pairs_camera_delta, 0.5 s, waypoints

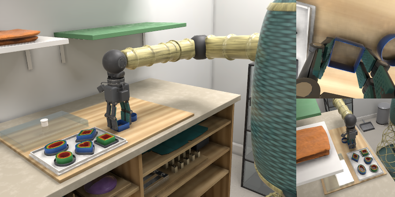R -109 88 1126, 5 95 31, 72 -25 65, 53. Camera 469, -4 -95 -31

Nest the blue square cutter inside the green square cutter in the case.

position x=-11 y=-28 z=-46 rotation rx=-0.4 ry=-0.4 rz=-0.4 grip=-4
